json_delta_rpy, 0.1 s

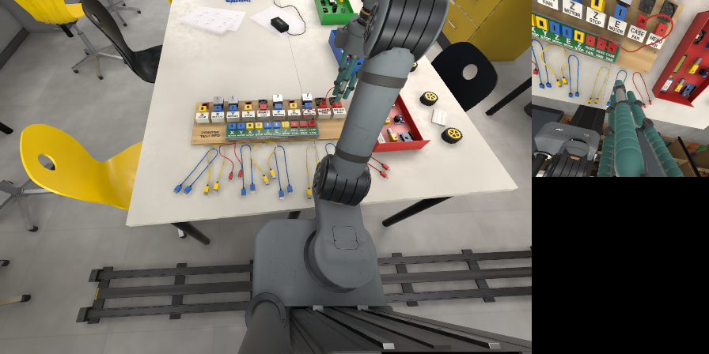R 544 -70 220, -11 7 -99, 88 -45 -13, 25. Base. Head 0 63. Camera 3 169 699, 45 0 -89, 0 -100 0

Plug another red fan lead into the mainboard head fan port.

{"arm": {"position": {"x": -3.2, "y": -2.1, "z": 0.6}, "rotation": {"roll": 0.1, "pitch": 0.5, "yaw": 0.6}}}
